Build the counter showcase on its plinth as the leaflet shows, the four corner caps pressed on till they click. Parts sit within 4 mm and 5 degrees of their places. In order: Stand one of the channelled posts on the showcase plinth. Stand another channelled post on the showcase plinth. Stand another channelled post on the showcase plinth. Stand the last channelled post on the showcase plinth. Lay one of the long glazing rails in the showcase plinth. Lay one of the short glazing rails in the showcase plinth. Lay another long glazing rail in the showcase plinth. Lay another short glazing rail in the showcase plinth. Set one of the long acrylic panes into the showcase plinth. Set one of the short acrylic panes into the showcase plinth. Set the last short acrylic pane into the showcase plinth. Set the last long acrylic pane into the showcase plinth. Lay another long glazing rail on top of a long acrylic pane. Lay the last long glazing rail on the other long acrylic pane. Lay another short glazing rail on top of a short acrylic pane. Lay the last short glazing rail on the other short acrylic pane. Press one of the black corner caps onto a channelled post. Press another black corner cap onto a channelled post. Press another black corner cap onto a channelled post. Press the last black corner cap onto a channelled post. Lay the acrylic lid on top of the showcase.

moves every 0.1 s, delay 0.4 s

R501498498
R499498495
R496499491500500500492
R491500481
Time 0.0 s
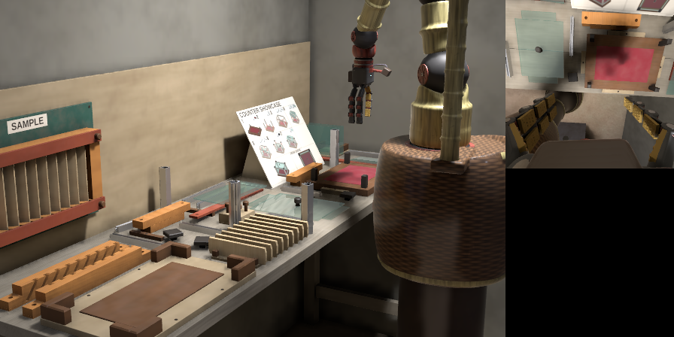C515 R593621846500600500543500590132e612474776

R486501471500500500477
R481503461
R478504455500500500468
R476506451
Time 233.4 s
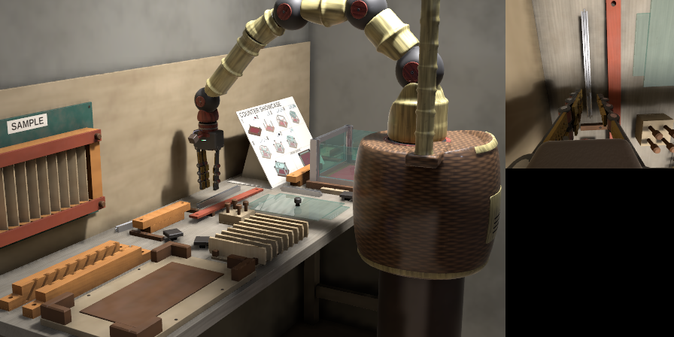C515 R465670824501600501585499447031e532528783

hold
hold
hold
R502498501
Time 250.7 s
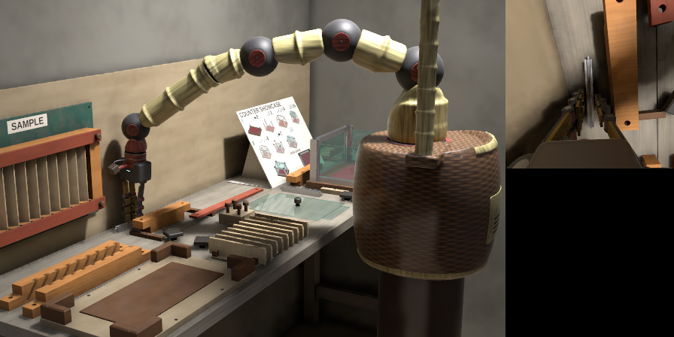C515 R411680768493600505577509436022e507558750

hold
hold
hold
hold
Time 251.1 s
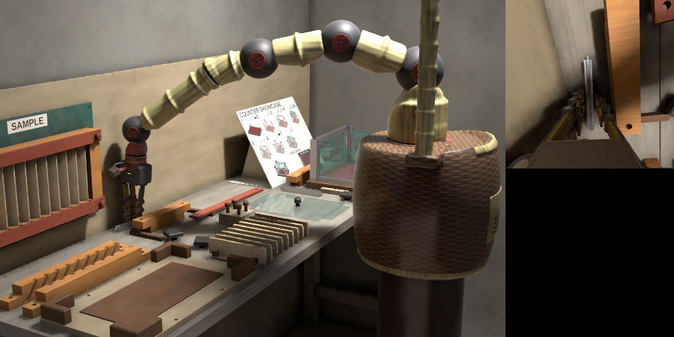C515 R412681768493600505577509436022e507558750

hold
hold
hold
hold
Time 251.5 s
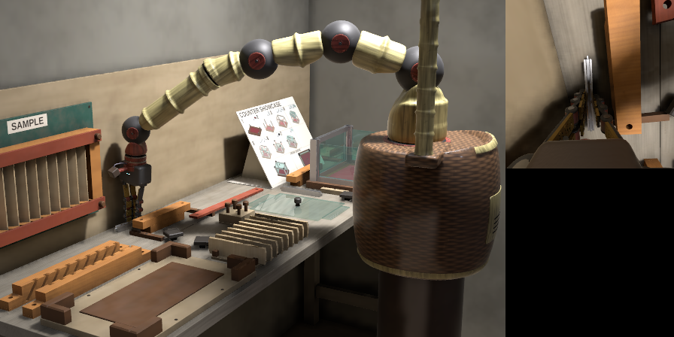C515 R412681768493600505577509436013e507558750

hold
hold
R502497500
hold
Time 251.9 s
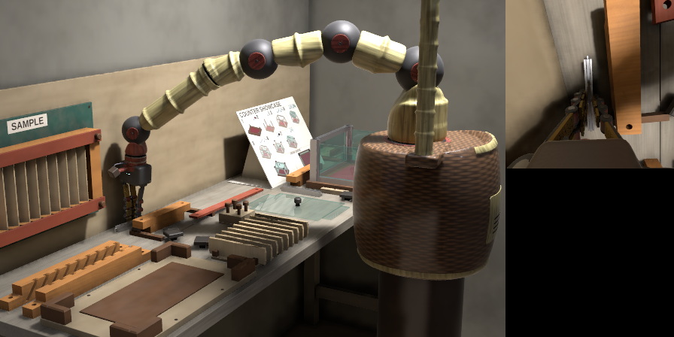C515 R412681768493600505577509436013e507558750

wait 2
R502491500
R503484500
R503473501
R505467502
R510462506
R518462511e509473506
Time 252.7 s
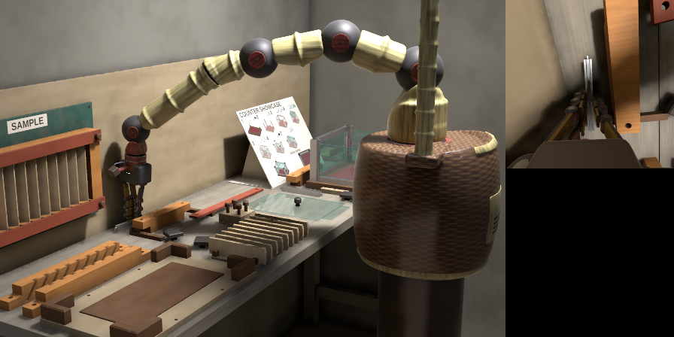C515 R412677768493600505577509436013e508555750

R528464519500498500500e515469510
R535466525500496500500
R542471529500494499500
R544474531500492498500
